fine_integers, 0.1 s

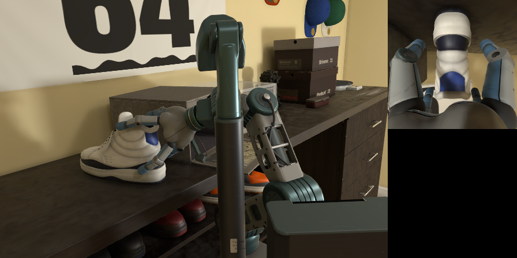R 180 369 1218, 40 82 -42, -50 58 64, 158, tips 0 -88 158, 89 0 158, 0 88 158, -88 0 158. Camera -573 203 1456, 96 5 -27, 3 -100 -6
18008,36946,121779,-3621,21942,11584,15763,0,-8815,15767,8850,0,15751,0,8848,15775,-8849,0,15774

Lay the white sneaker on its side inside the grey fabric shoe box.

18461,37765,121269,-3519,21929,11558,15056,0,-8515,15867,8250,0,15951,0,8348,15975,-8349,0,15974
